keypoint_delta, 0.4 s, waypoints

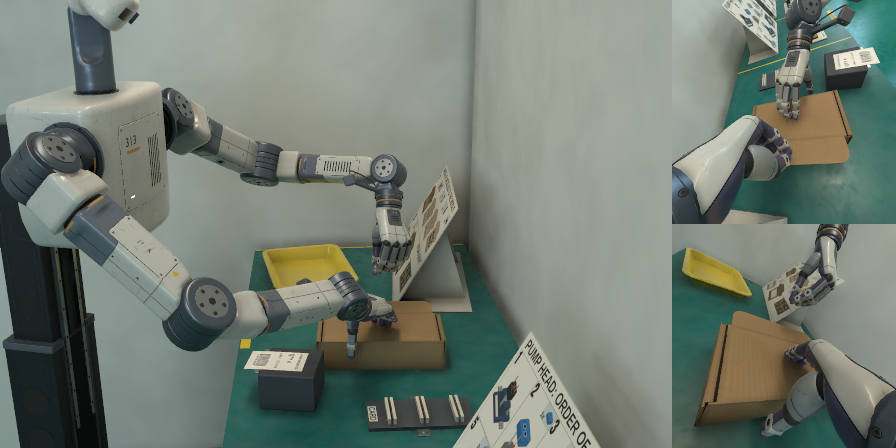R 46 779 1622, 2 96 29, 48 -27 83, 96, tips 15 -12 123, 21 106 124, 3 105 126, -13 107 122, -28 104 102. L 78 690 1790, -29 96 6, -34 -16 93, 0, tips 16 -50 121, 20 -57 125, 4 -48 124, -13 -51 121, -27 -53 110. Base. Camera 846, -1 31 95, 100 2 0

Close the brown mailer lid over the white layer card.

R501502499498500499499502499t500500500i500500500m499494501r500500500l500500500 L439542501564504538550508527t499506501i501499500m500499500r500499500l500500500 B500500500
